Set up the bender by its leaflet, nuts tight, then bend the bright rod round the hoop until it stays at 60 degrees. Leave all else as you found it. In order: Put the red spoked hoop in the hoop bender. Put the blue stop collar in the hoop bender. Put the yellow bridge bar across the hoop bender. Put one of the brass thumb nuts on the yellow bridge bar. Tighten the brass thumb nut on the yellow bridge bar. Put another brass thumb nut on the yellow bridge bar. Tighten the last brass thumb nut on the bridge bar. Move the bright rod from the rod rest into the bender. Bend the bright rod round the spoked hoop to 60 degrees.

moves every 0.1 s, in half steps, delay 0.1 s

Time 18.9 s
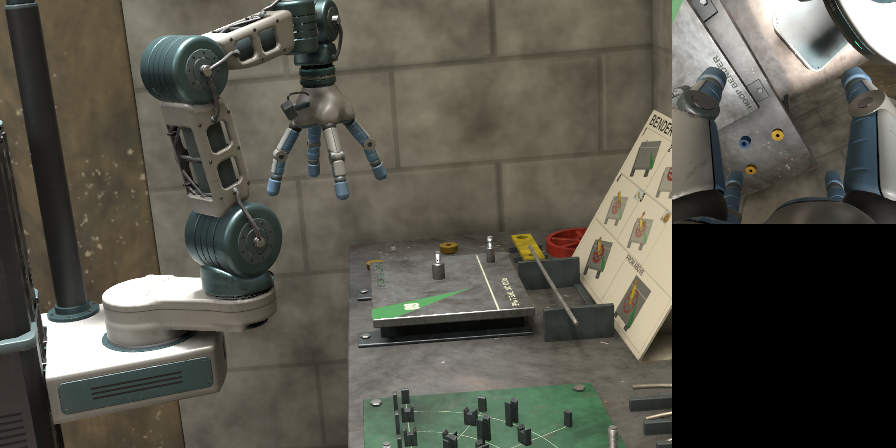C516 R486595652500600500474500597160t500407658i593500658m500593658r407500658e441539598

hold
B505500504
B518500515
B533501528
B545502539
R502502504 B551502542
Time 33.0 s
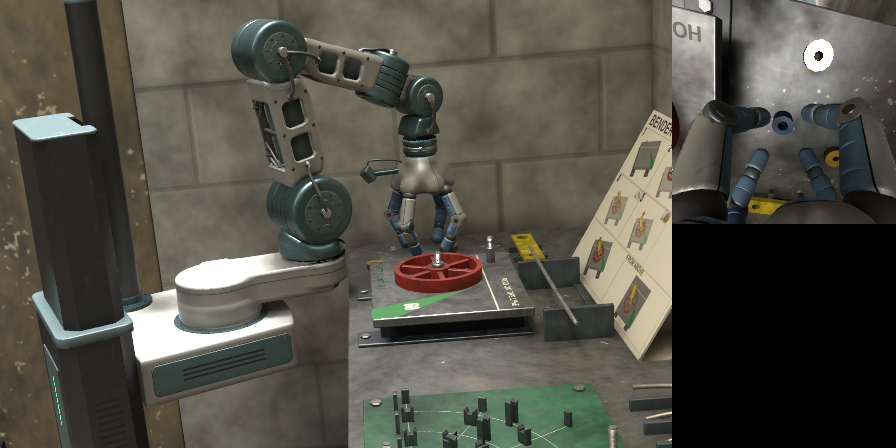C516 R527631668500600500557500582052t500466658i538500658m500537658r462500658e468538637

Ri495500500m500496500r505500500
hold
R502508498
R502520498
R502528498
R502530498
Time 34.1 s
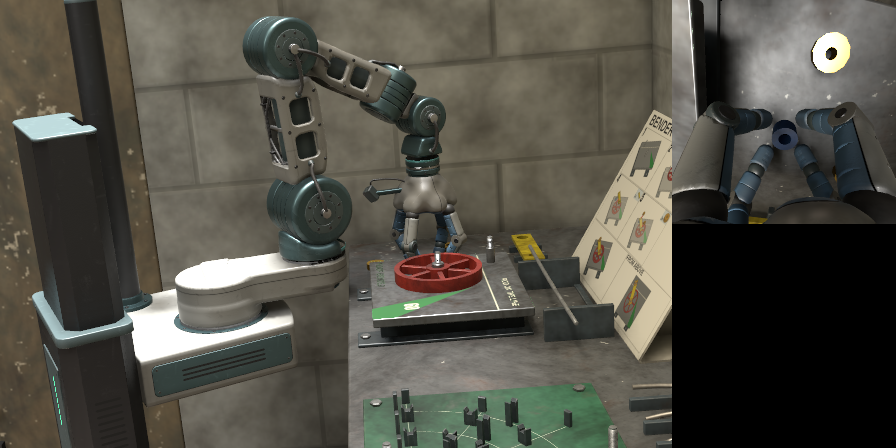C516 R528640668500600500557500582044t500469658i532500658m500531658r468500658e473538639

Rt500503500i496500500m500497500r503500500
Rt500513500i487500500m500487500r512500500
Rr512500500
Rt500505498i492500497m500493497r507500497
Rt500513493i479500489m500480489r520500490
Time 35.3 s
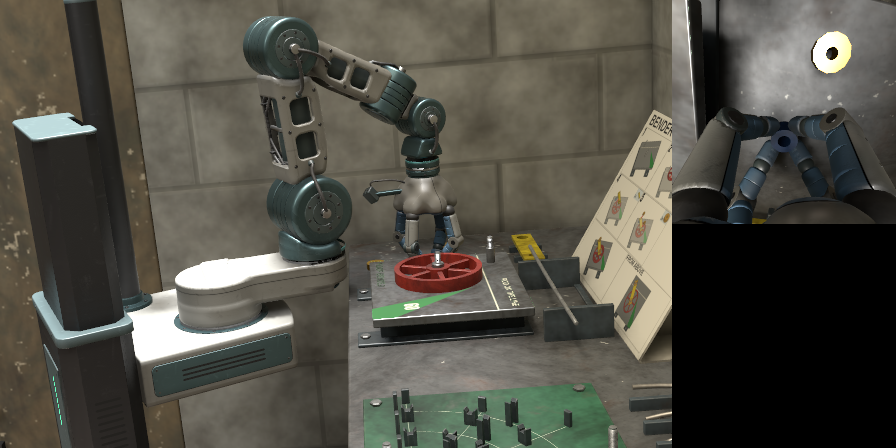C516 R528640668500600500557500582022t500480656i520500657m500521656r479500656e473538639

R504458496500498500500
R517438475500492500500
R535428453500484500500t500519490i469500481m500469481r529500482
R550428433500476500500t500521488i466500478m500466478r533500479
R560434420500470500500t500524486i463500474m500462474r536500476
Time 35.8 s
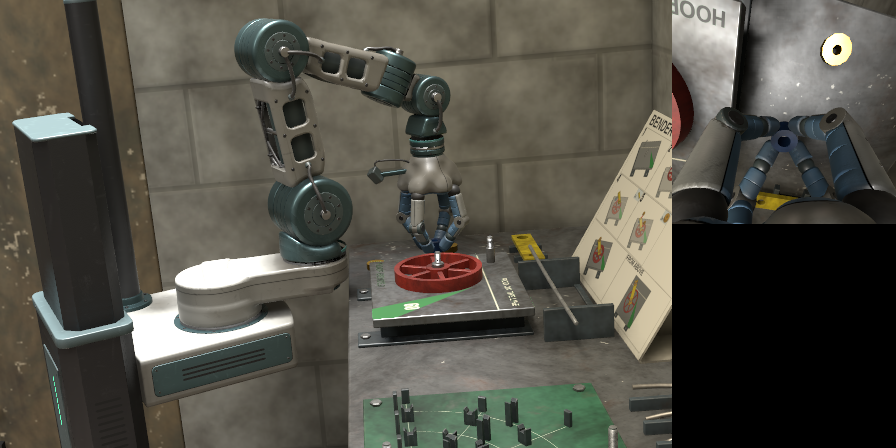C516 R533626661500600500551500586021t500480656i520500657m500521656r480500656e470538634

R564436414498470500500t500525485i461500472m500461472r538500474
R562438414498470500500
R554450424500474500500
R544468437500478500500
R529498461498486500500
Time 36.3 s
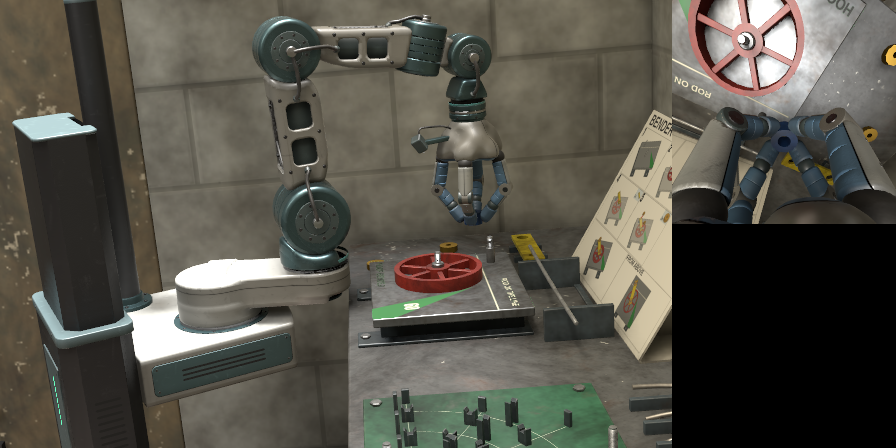C516 R548611639500600501527499596021t500480656i520500656m500520656r480500656e478537627

R514522484
R504522496
hold
hold
hold
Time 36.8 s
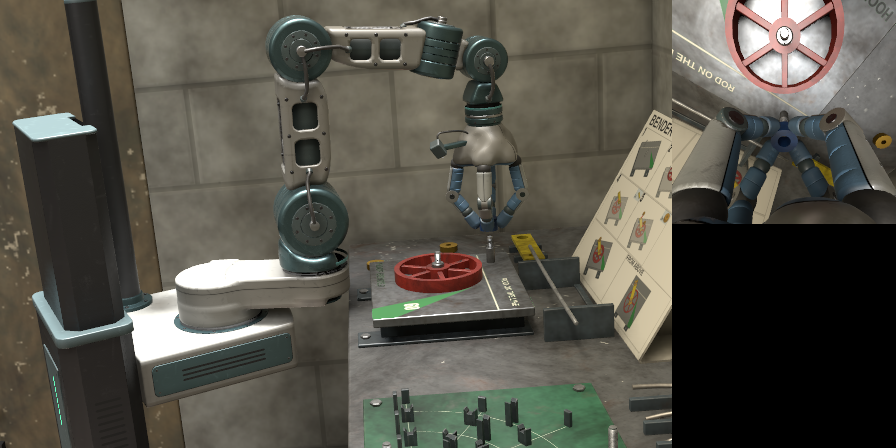C516 R551614635500600500522500597021t500480656i520500656m500520656r480500656e480537627

R500500502500498500500
R500504502
R500508502
R500510500
R500510500
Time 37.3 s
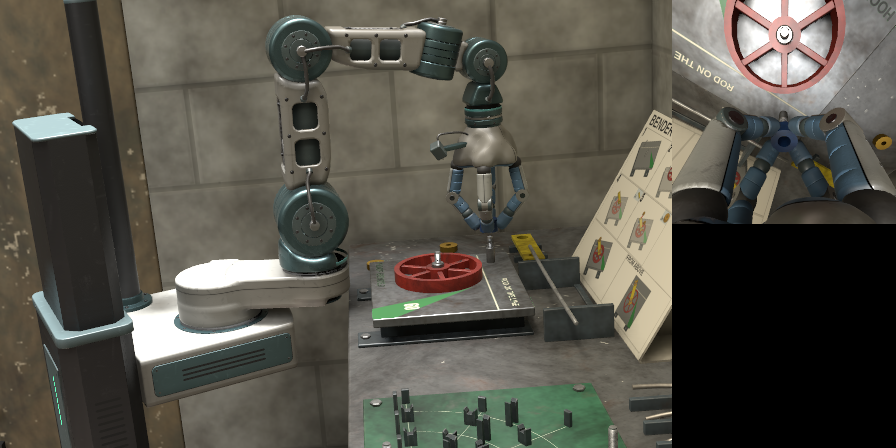C516 R551615636500600500522500598021t500480656i520500656m500520656r480500656e480537627

R500510500
R500510500
R500512500
R500512500
R500510500502500498500
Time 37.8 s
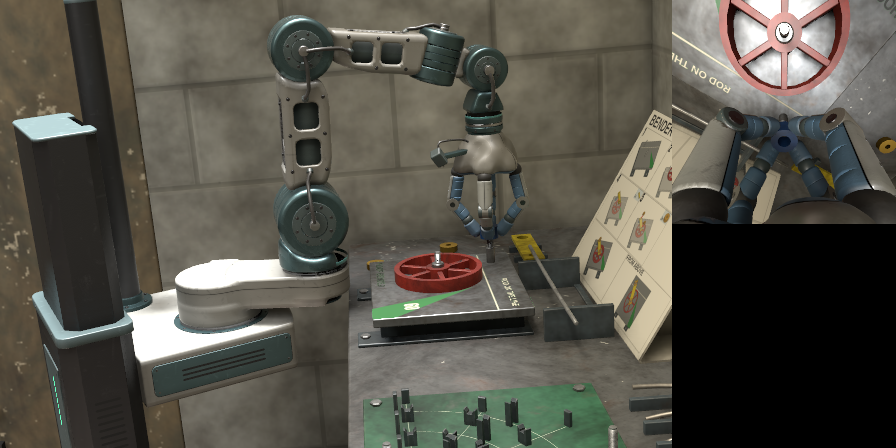C516 R551618636500600500522500598021t500480656i520500656m500520656r480500656e481537627

R500510500
R498510498500500500500
R500512500
R500512500
R500510500
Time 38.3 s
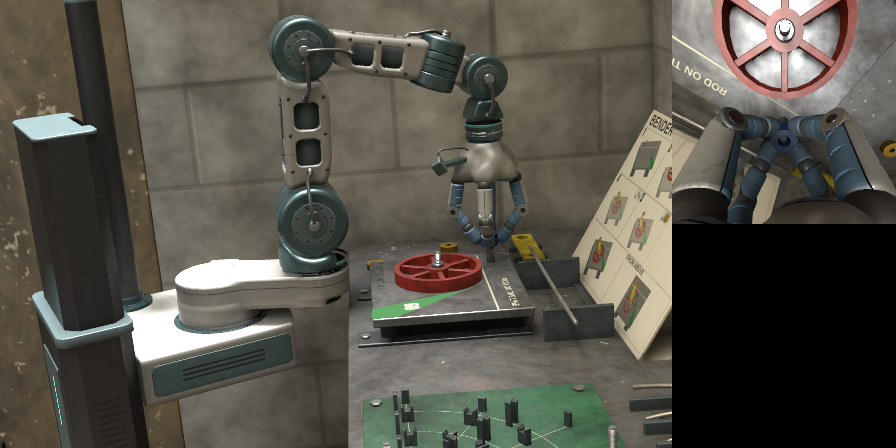C516 R551621636500600500521500598021t500480656i520500656m500520656r480500656e482537627

R500510500
R500512502
R500512502
R500510500
R500510500
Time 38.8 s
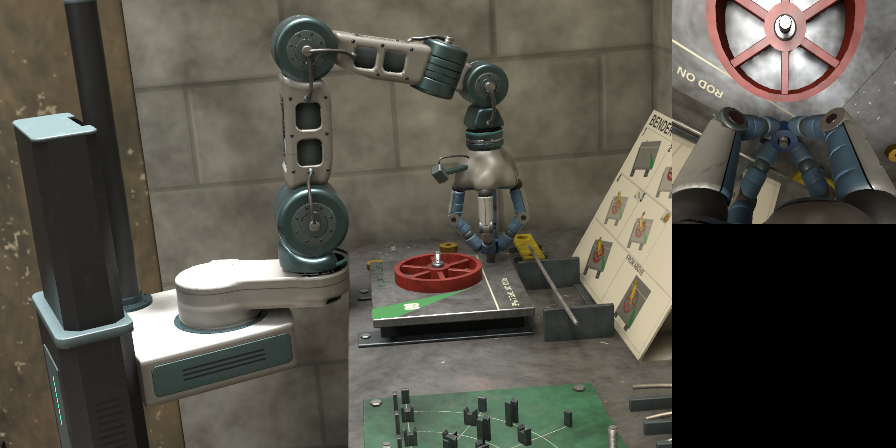C516 R551624636500600500522500598021t500480656i520500656m500520656r480500656e483538627

R500512502
R500512502
R500512502
R500510502
R500508502
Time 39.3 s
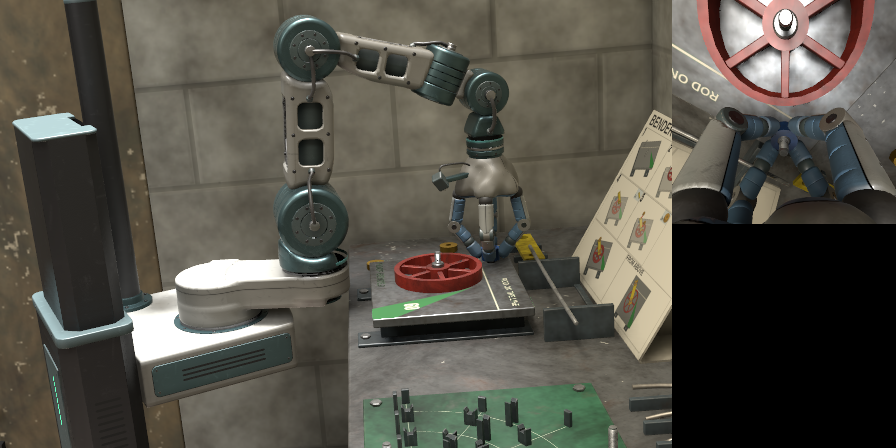C516 R551627636500600500522500598021t500480656i520500656m500520656r480500656e484538627

hold
hold
R500500500
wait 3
Rt500522488i464500475m501464476r534500477
Rt500510495i482500491m500482491r517500491
Rt500499500i501500500m500501500r499500500
Rt500497500i503500500m500503500r497500500
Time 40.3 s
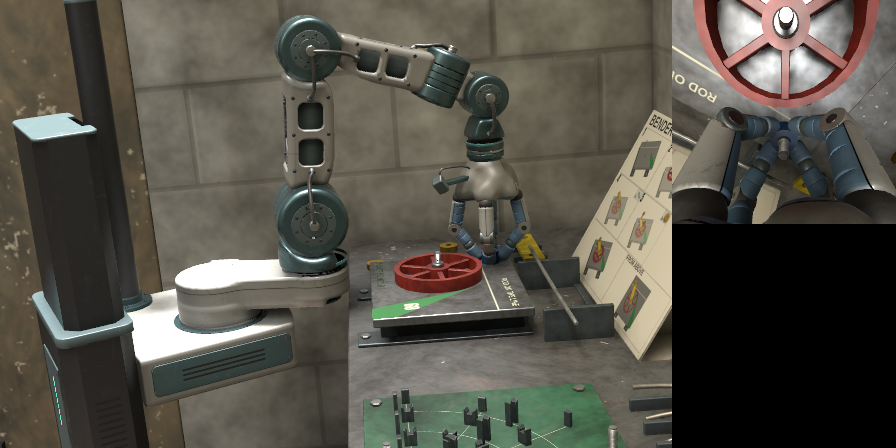C516 R551628636500600500521500598022t500480656i520500657m500521656r479500656e484538627

Rt500496500i504500500m500504500r496500500
Rt500493500i508500500m500507500r493500500
Rt500492501i508500501m500507501r493500501
Rt500495501
Ri503500500
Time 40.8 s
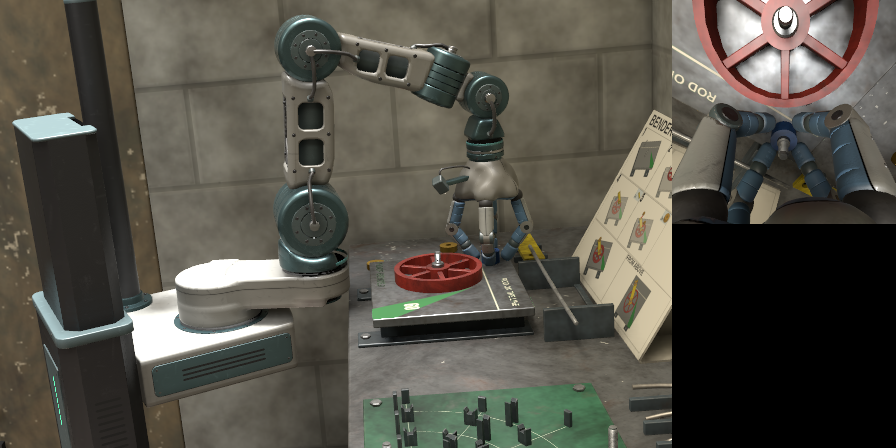C516 R551628636500600500521500598038t500471657i529500657m500529657r472500657e484538627

R500488500t500499501i501500500
R500472500
R500446504500506500500
R500426510500512500500t500498500i502500500m500503500r497500500
R503434526500534500500t500486500i514500500m500515500r485500500
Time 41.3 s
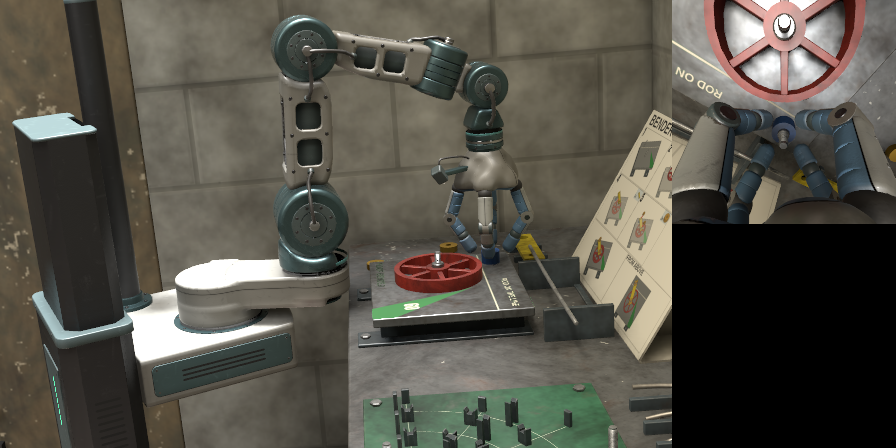C516 R551620636500600500524500597042t500469658i531500657m500530657r470500657e481537627

R505460546500562500500t500485500i515500500m500515500r485500500
R510488564500586502500
R514504572500598502500
R524512569500604500500
R534512565500604500500
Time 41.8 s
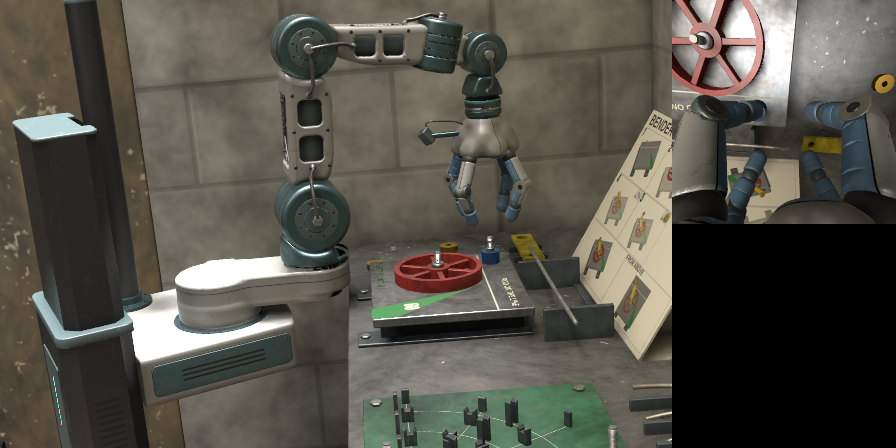C516 R554613650500600500580500560072t500454658i545500657m500545658r455500657e484538638

R546510559502604500500
R552510557502604500500
R556512554500604498500
R556516554500604498500
R549532549500594498500
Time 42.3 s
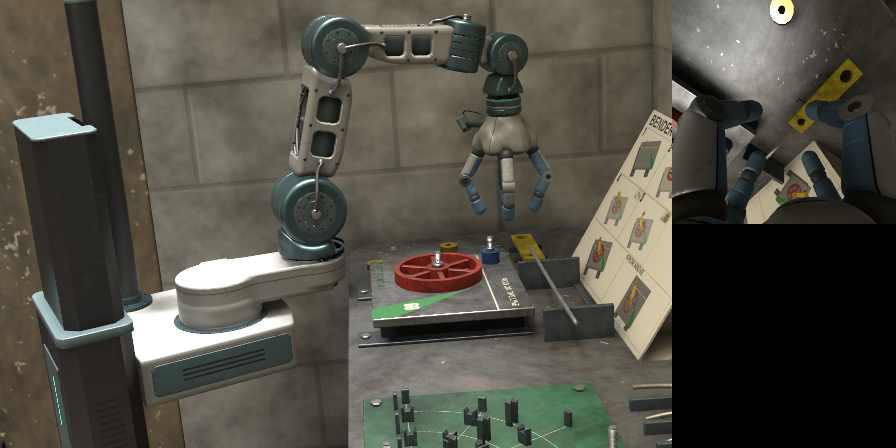C516 R566617666500600500595500470072t500454658i546500657m500545658r455500657e499541651

R541554539500578498500
R527560525500552498500
R512552512502524498500
R502530502
R500512500
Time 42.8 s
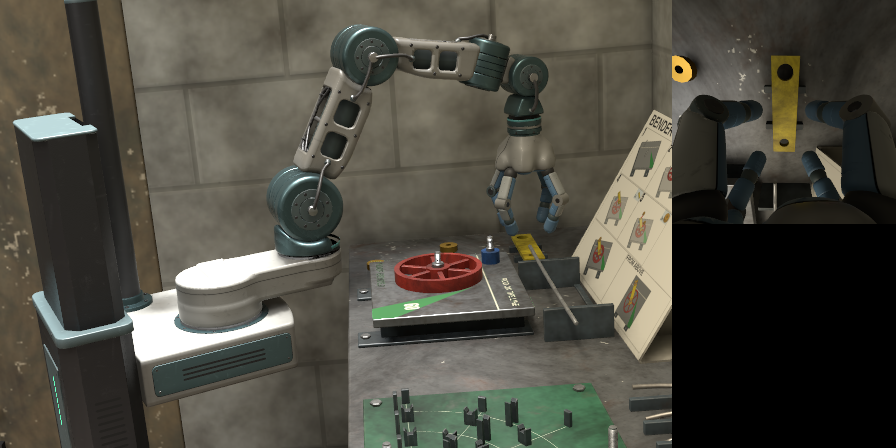C516 R574629673500600500569500428072t500454658i546500657m500545658r455500657e506545656

R500502500
hold
hold
hold
R500512498
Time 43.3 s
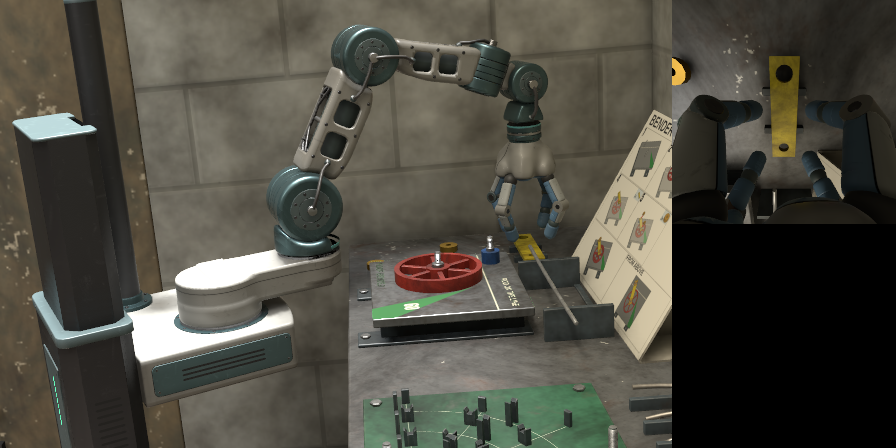C516 R574630673500600500569500428072t500454658i546500657m500545658r455500657e506545656

R500524496498500502500
R500530496
R500530498
R500530498
R500526498
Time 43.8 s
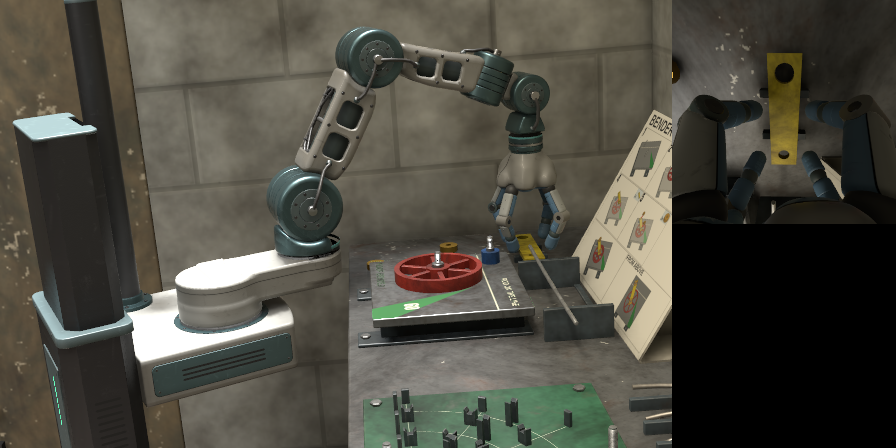C516 R574636672499600499569500428072t500454658i546500657m500545658r455500657e509547657

R500514500
hold
R500500500
Rt500507500i494500500m500494500r506500500
Rt500513500i488500500m500488500r512500500
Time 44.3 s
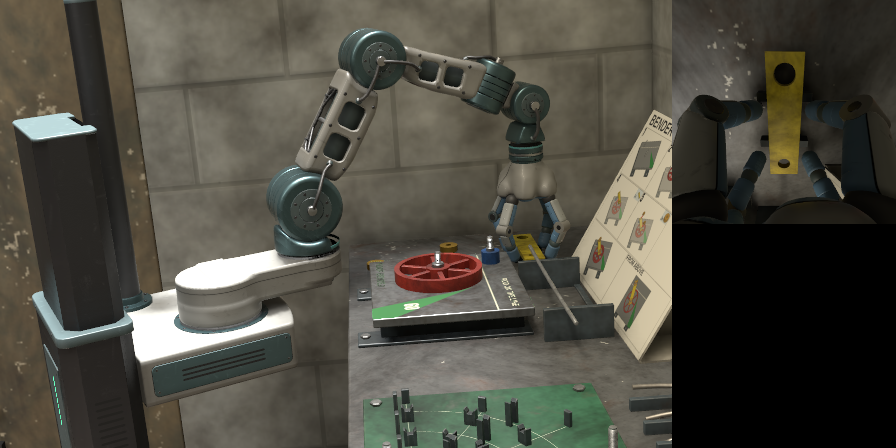C516 R574639672500600499569500428070t500455658i545500657m500545658r455500657e509547657

Rt500513500i488500500m500488500
Rt500508500i488500500m500489500r511500500
Rt500505498i493500498m500493498r507500498
Rt500517492i476500489m500475489r523500490
Rt500527487i462500479m500461479r538500480
Rt500529485i458500475m500458475r541500476
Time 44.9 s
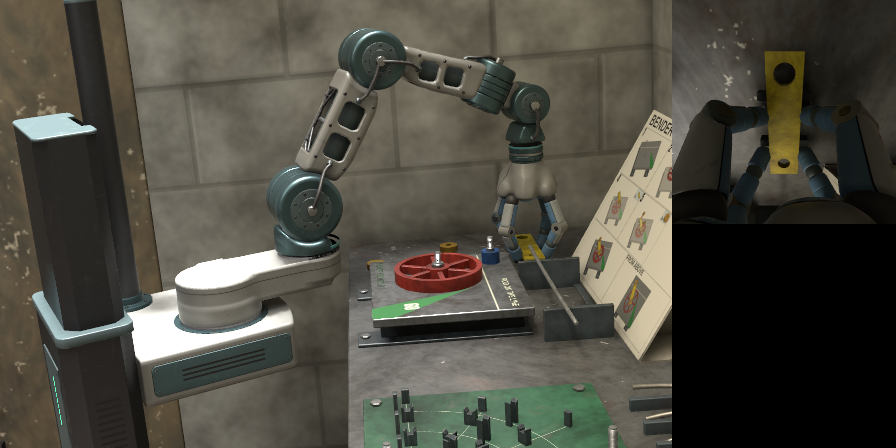C516 R574639672500600499569500428050t500466657i535500657m500535658r465500657e509547657

Rt500528486
Ri459500476m500459476
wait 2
R500480500
R498458498502496500500
R487434482502476500500
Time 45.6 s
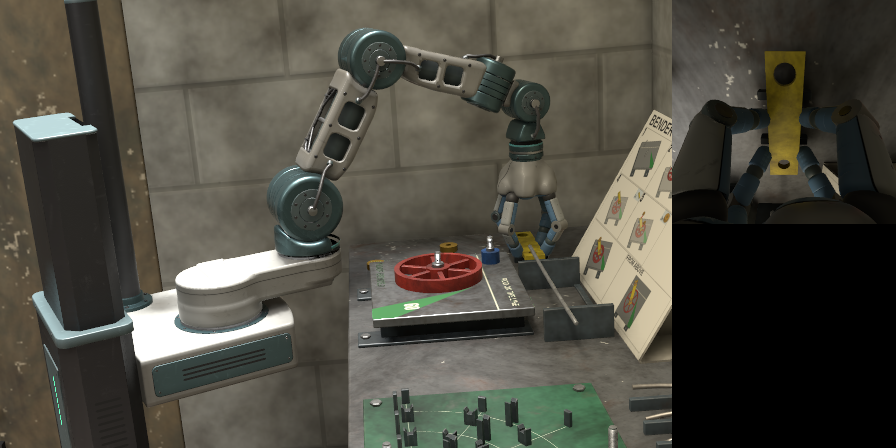C516 R574635672499600500570500429048t500467656i535500657m500534657r466500656e508546656

R473422463500450500500
R460434445500422500500
R450454433500402500500
R446468428500394500500
R446470426500392500500
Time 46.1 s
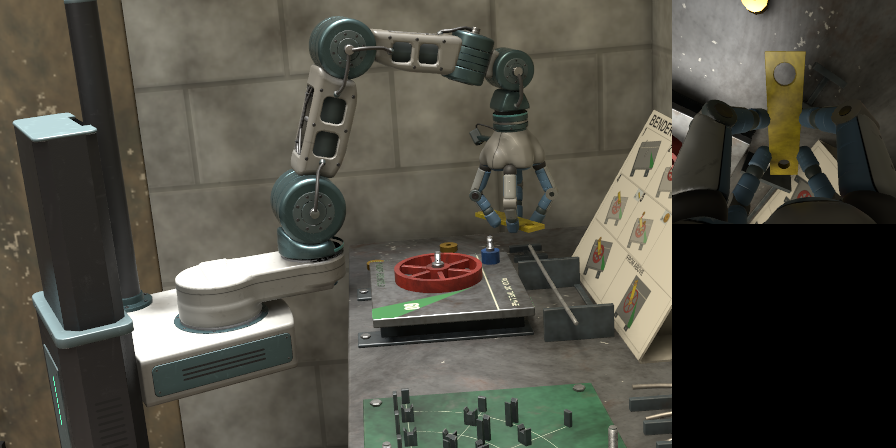C516 R563621658501600500600499493048t500467656i535500657m500534657r466500656e494539646

R446470426500392502500
R446470426500392502500
R446470426500392502500
R446472428500394500500
R450480435500404500500e448500445
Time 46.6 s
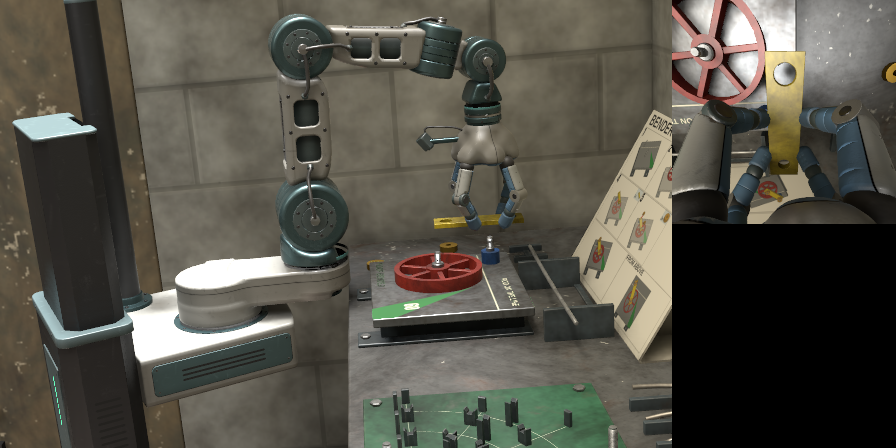C516 R550614641501600501568499573048t500467656i535500657m500534657r466500656e481537634

R458492445498418502500
R473512465498446502500
R488526484500474502500
R496520496500492500500
R500508498
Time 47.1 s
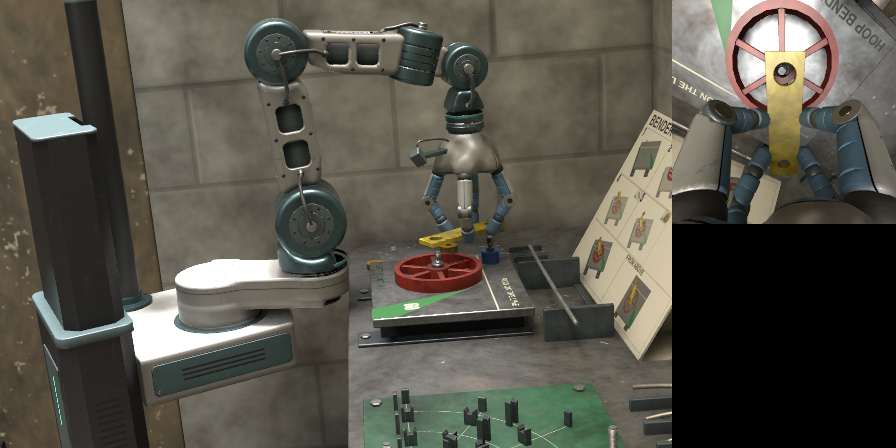C516 R543616631500600501522499597048t500467656i535500657m500534657r466500656e472538625

hold
R500498500
hold
R500500500498498502500
R500506498t500527487m501458475
R500510498
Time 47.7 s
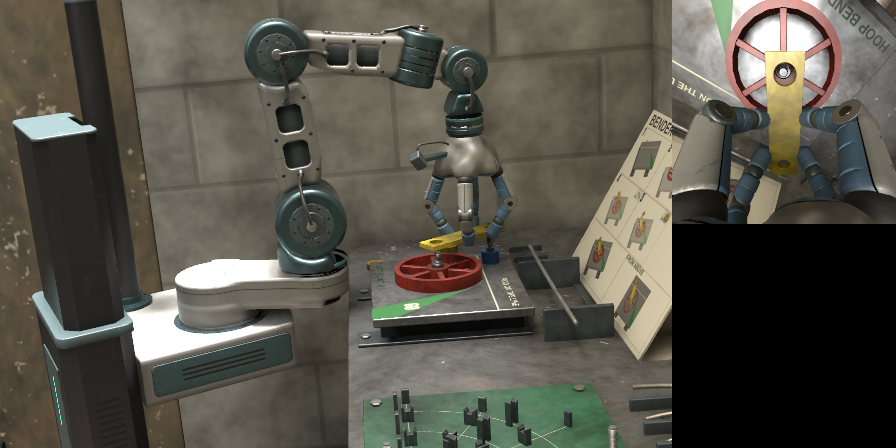C516 R543617631500600500522500598048t500467656i535500657m500534657r466500656e473538625

R500510498
R500508500
R500510500
R498510500
R500510500
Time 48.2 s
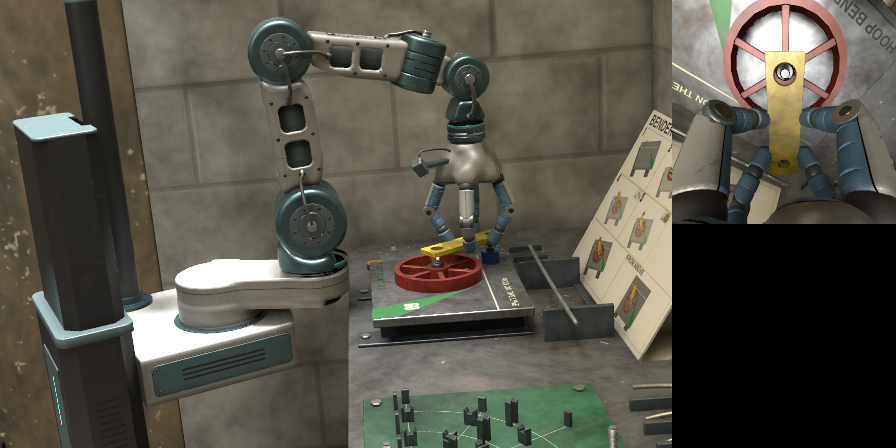C516 R543620631500600500522500598048t500467656i535500657m500534657r466500656e473537625

R500510500
R500510500
R498510500
R500510500
R500508500
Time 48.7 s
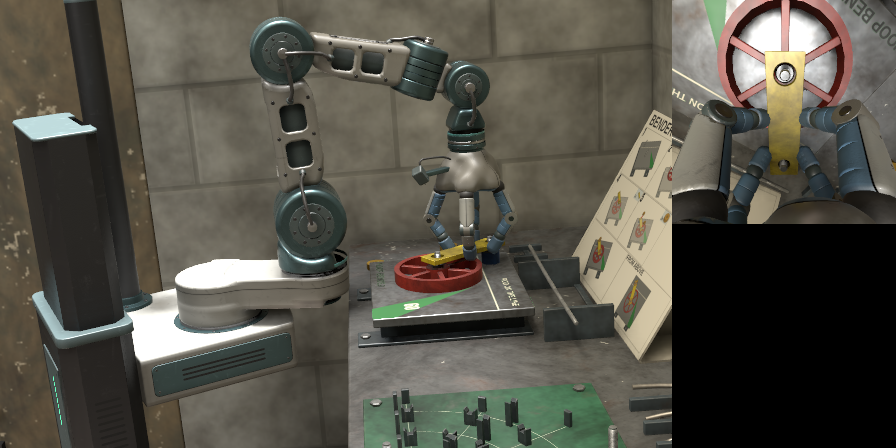C516 R543623631500600500522500598048t500467656i535500657m500534657r466500656e474537625

R500508500
hold
hold
hold
R500502500t500520491i467500483m501467483r531500484
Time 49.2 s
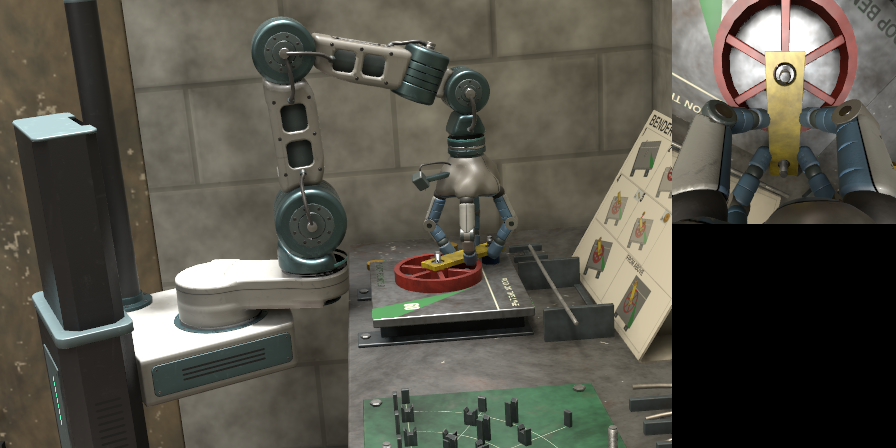C516 R543625631500600500522500598048t500467656i535500657m500534657r466500656e474537625

Rt500507498i488500496m500488496r511500496
Rt500499500i501500500m500501500r499500500
Rt500497500i503500500m500503500r497500500
Rt500496500i505500500m500505500r496500500
Rt500493500i506500500m500506500r493500500
Rt500493500i506500500m500506500r493500500
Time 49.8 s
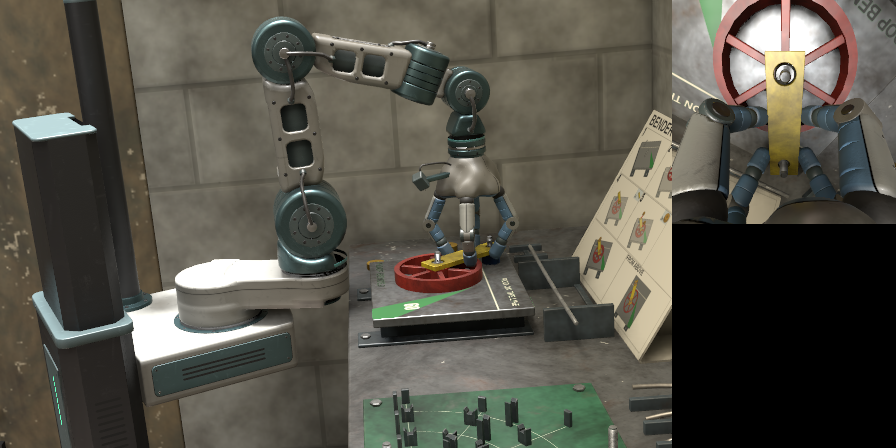C516 R543625630500600500522500598057t500462657i539500657m500539657r462500657e475537625

Ri503500500m500504500r495500500
R500496500t500499500m500501500r499500500
R500482500t500501501
R500462502t500501501r501500501
R498434512
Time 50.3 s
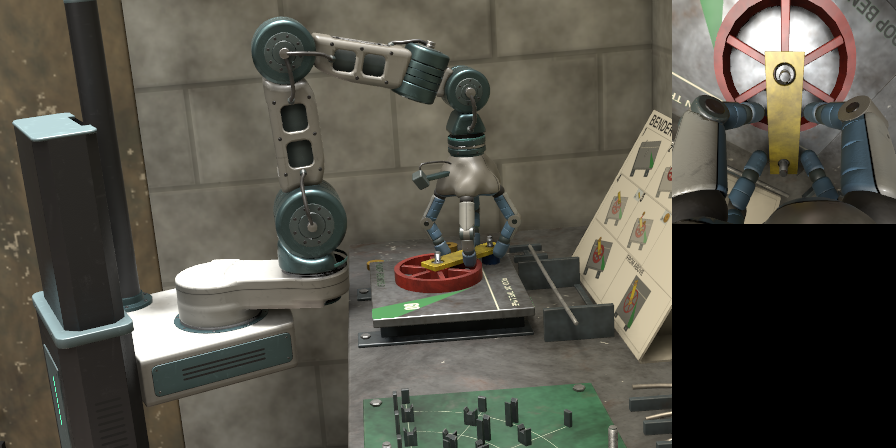C516 R543624631500600500522500598067t500457657i543500657m500543657r457500657e474537625

R499418526t500505500i494500500m500494500r505500500
R498432554500498500500i489500500m500490500r510500500
R496464582t500505500i490500500m500495500r505500500
R493506600t500505500i495500500m500495500r505500500
R493536608500498502500t500505500i498500500m500497500r503500500
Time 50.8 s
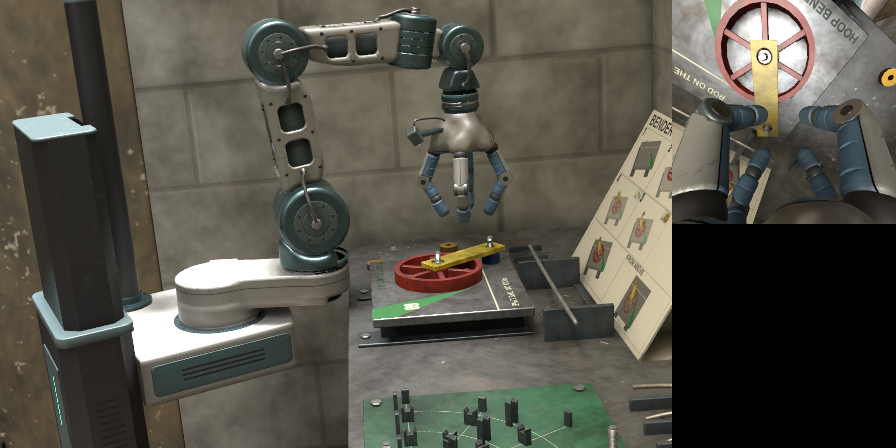C516 R542608644500600500521500598054t500463658i534500657m500536657r464500657e472538629

R493550608500496500500t500506498i492500497m500491497r510500497
R493552606t500502500i499500500m500498500r502500500
R493554606t500506498i491500497m500491497r509500497
R493554606502498500500t500498501i503500501m500503501r498500501
R493552602t500499500i503500501m500502501r497500501
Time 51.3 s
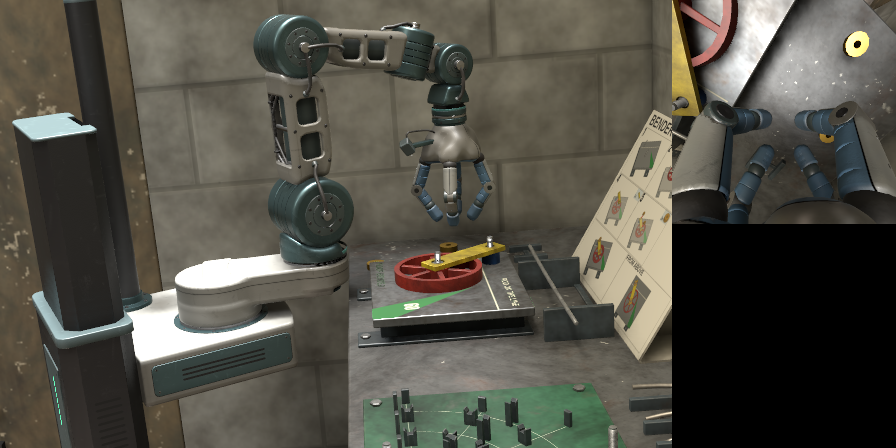C516 R540621672500600499519501598040t500470656i528500656m500529656r471500656e480537642

R493548592502498500500t500497501
R496536570m500502501r497500501
R499524548502498498500
R501510524
hold
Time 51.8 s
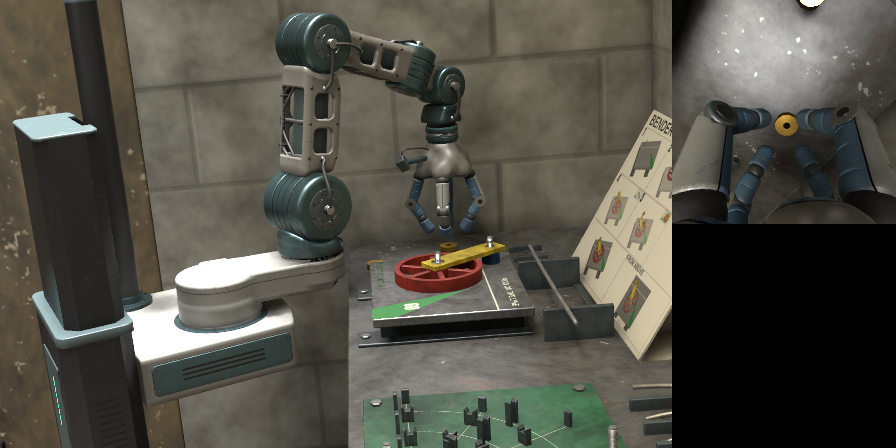C516 R539631691500600499517501598046t500467657i532500657m500532657r468500657e486538652

hold
R500500498
hold
hold
R500512498
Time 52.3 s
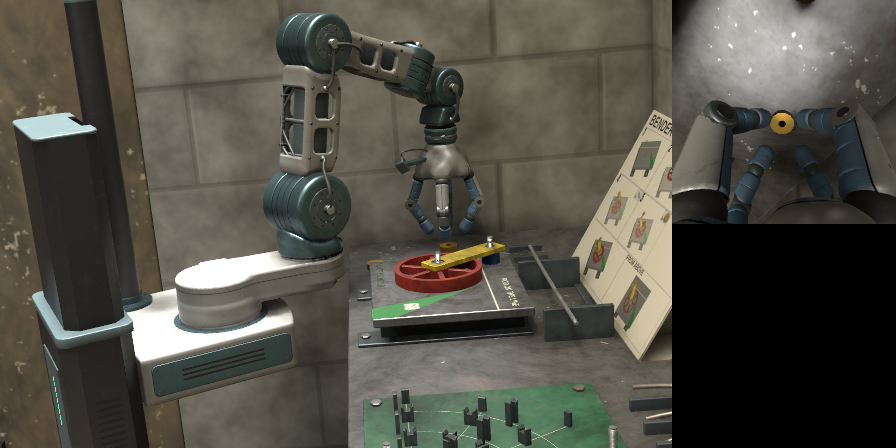C516 R539631692500600500517500598046t500467657i532500657m500532657r468500657e486538652

R502524496
R502530496
R500530498
R500528498
R500524498
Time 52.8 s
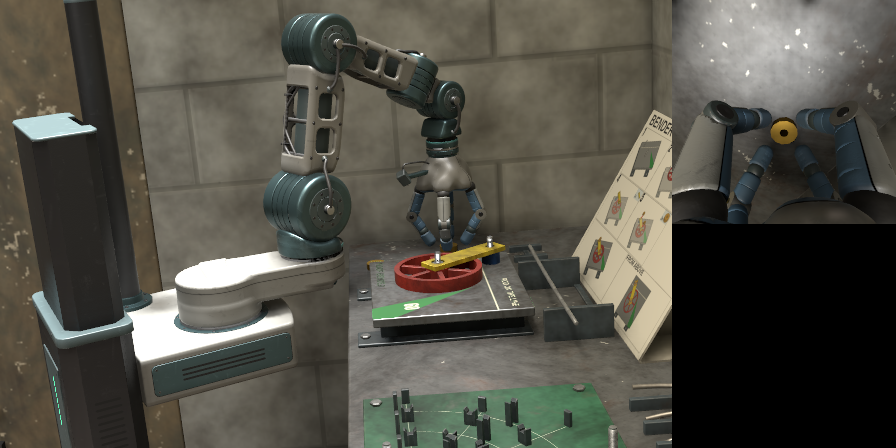C516 R540639691500600500517500598046t500467657i532500657m500532657r468500657e489539653

R500514500
hold
R500500500
Rt500505500i495500500m500495500r505500500
Rt500511500i489500500m500489500r512500500
Rt500511500i489500500m500489500
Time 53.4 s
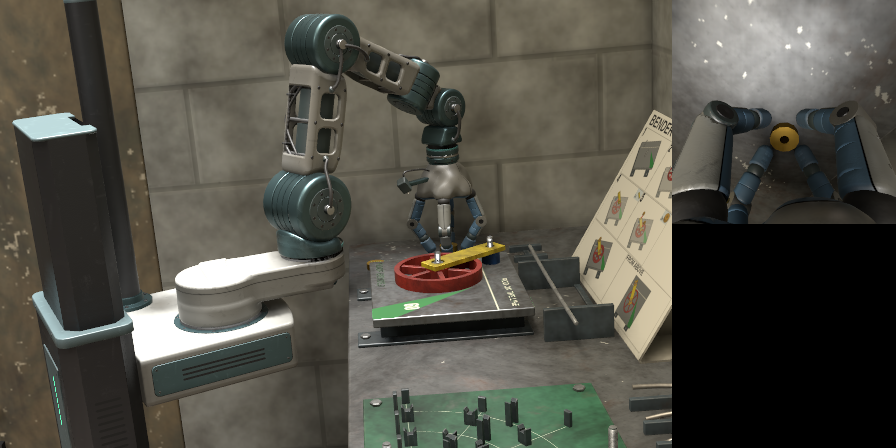C516 R540640691500600500517500598042t500469657i531500657m500530657r469500657e489539654

Rt500502499i496500499m500496499r504500499
Rt500509495i485500492m500484492r515500492
Rt500519488i470500481m500469480r530500480
Rt500525485i463500474m500462473r538500473
hold
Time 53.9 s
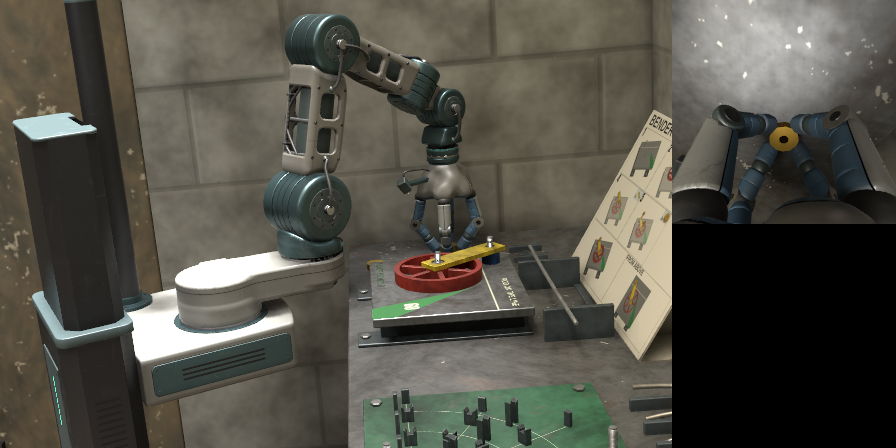C516 R540641691500600500517500598026t500477655i523500656m500523656r477500656e489539654

Ri465500476m500464475r536500475
Rt500522487
hold
R500496500
R500480500
R502460494500494502500
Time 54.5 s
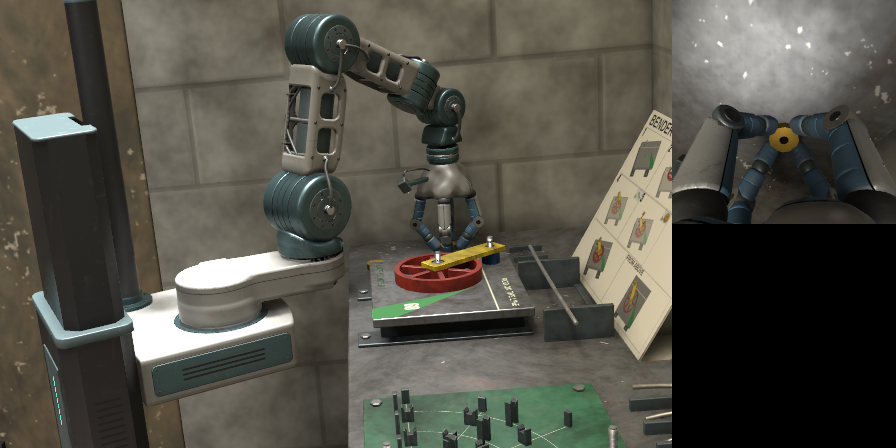C516 R540639691500600500517500598026t500478655i522500655m500522656r478500656e489539653

R507444468500474502500
R514436436500450500500
R519438407500428500500
R523446391500414500500
R525452385500408500500
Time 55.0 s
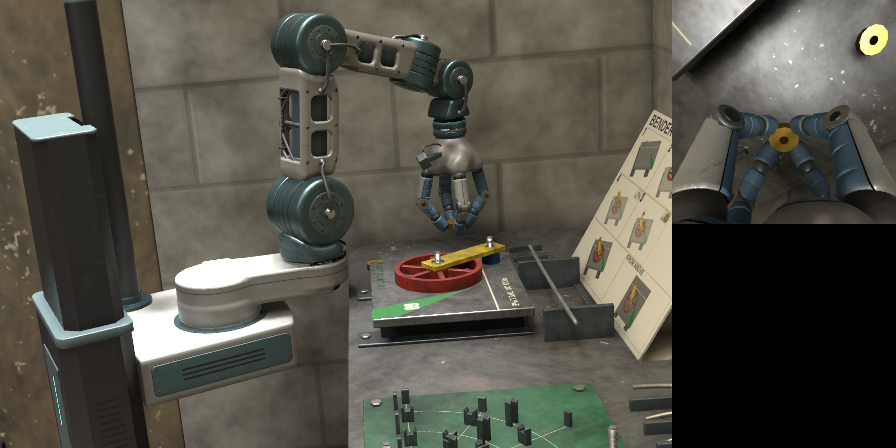C516 R543624673500600500469500595026t500478655i522500655m500522656r478500656e483537639

R525452383500408500500
R523450385500408500500
R523452387498408500500
R521462397498416500500
R518476413500430500500
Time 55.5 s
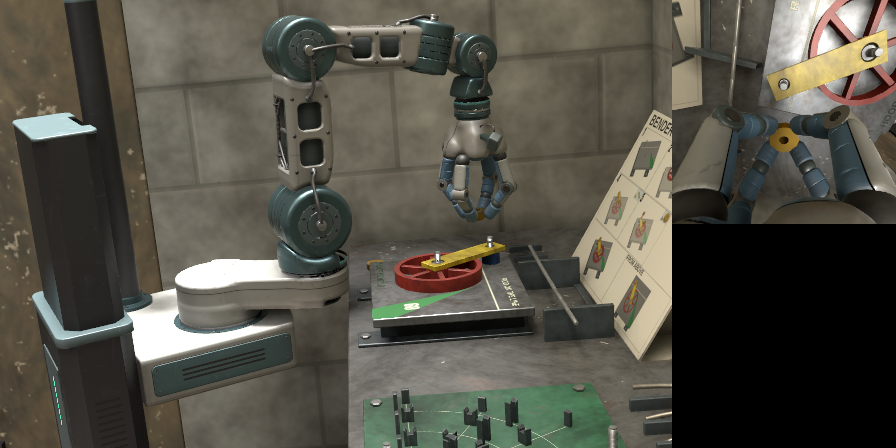C516 R549612646500600500412500548026t500478655i522500655m500522656r478500656e481537626

R512504446500454500500
R507524474498478500500
R502524494498492500500
hold
hold
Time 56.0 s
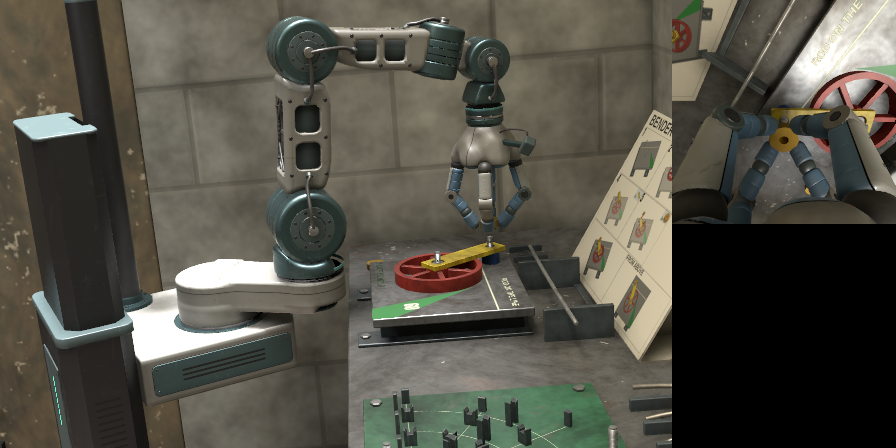C516 R551614636500600500402500520026t500478655i522500655m500522656r478500656e482537620

Rt500521488m500464474
R500500500500498500500
R500504500500484500500
R500506500500472500500
R500508500500472500500
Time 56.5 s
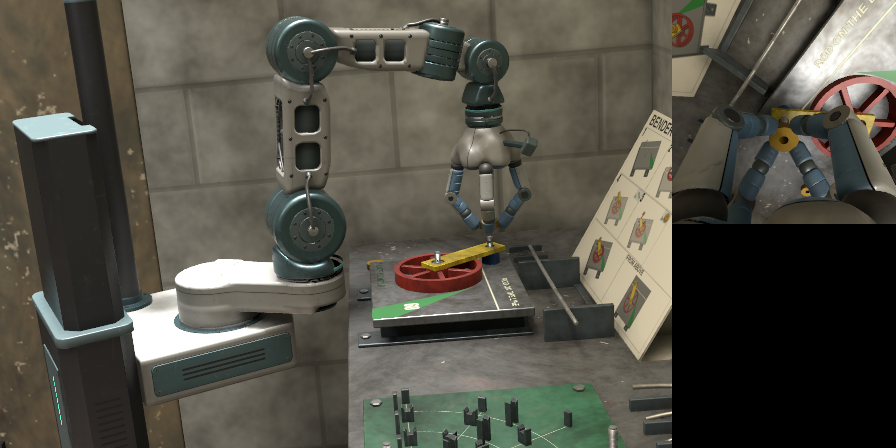C516 R551615636500600500401500510026t500478655i522500655m500522656r478500656e482537620

R500510500500480500500
R500510500500490500500
R502510500
R500510500
R500512500
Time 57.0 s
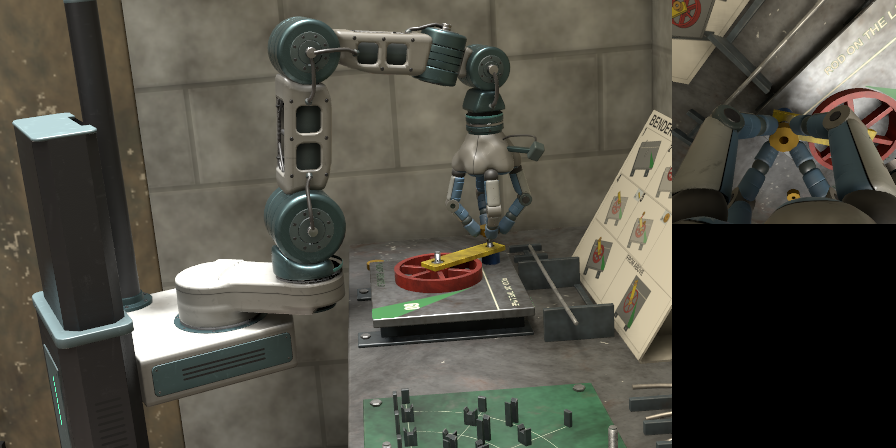C516 R551618636499600500400499501026t500478655i522500655m500522656r478500656e483538619

R500512500
R500510500
hold
hold
hold
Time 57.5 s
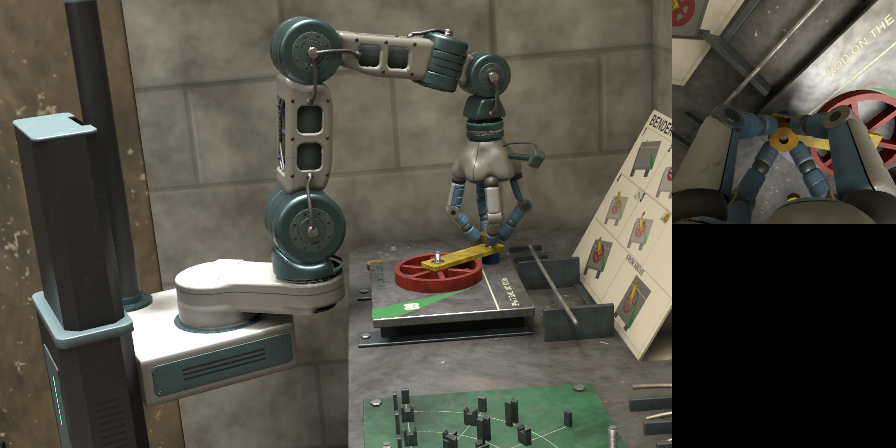C516 R551620636499600500400499501026t500478655i522500655m500522656r478500656e483538619

R500498500500526498500
R500500500500556498500
R500500500500588500500
R500500500500610500500
R500500500500620500500
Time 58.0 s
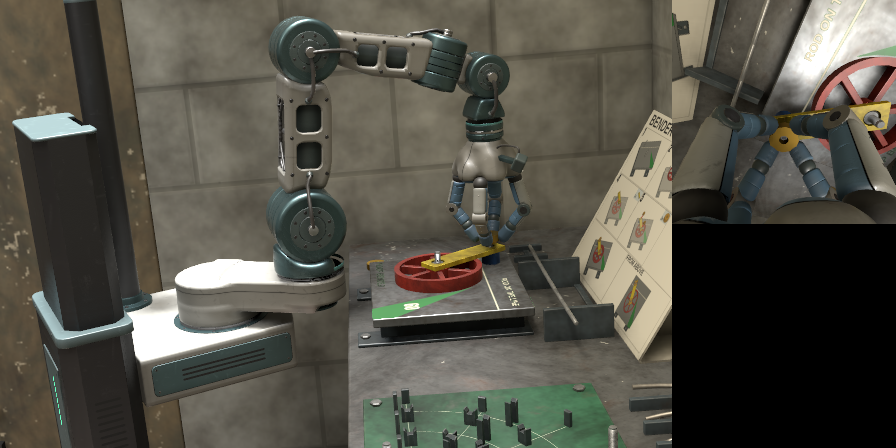C516 R551620636500600500411500546025t500478655i522500655m500522655r478500656e483538621

R500500500500622498500
R500500500500622500500
R500500500500622500500
R502500500500622500500
R500500500500622500500
